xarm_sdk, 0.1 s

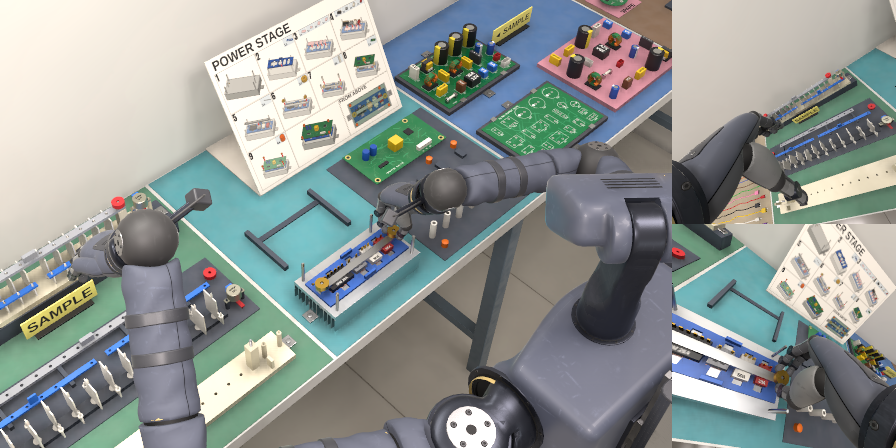R 534 -113 77, 0 1 -100, 99 -11 0, 14, tips 11 33 123, 24 61 125, 4 63 125, -10 42 57, -22 42 51. L 539 421 353, 0 0 -100, -99 -17 0, 96, tips 15 12 123, 21 -106 124, 4 -106 125, -13 -107 122, -28 -104 102. Base. Camera -208 688 1333, 49 -44 -75, -65 -76 1
right.set_servo_cartesian([533.8, -113.3, 76.7, -180.0, -0.3, 83.4])
right.set_gripper_position(123)
right.move_thumb(10.7, 32.9, 123.4)
right.move_index(24.3, 60.8, 124.8)
right.move_middle(3.7, 62.8, 124.6)
right.move_ring(-9.6, 41.6, 56.9)
right.move_little(-21.7, 41.6, 51.5)
left.set_servo_cartesian([539.5, 420.7, 352.9, -180.0, 0.0, -80.4])
left.set_gripper_position(850)
left.move_thumb(15.1, 12.0, 123.1)
left.move_index(21.1, -105.7, 124.2)
left.move_middle(4.0, -106.2, 125.3)
left.move_ring(-12.5, -106.9, 121.5)
left.move_little(-28.1, -104.4, 102.2)
base.move(0.0, 0.0, 0.0)

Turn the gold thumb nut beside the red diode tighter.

right.set_servo_cartesian([535.0, -115.0, 76.6, -179.9, 0.0, 76.3])
right.set_gripper_position(3)
right.move_thumb(21.2, 64.2, 109.5)
right.move_index(20.9, 46.4, 119.5)
right.move_middle(5.1, 46.5, 116.8)
right.move_ring(-10.6, 42.5, 55.9)
right.move_little(-21.2, 40.9, 52.0)
left.set_servo_cartesian([539.6, 420.3, 352.9, -180.0, 0.1, -80.4])
base.move(0.1, 0.0, 0.0)
